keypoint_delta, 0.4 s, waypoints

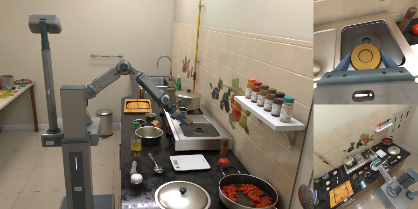R 231 708 1781, 77 64 -1, -2 0 -100, 86. Base. Camera 861, 1 31 95, 100 -3 0

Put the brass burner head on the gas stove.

R570510498500498489500499509 B500500500
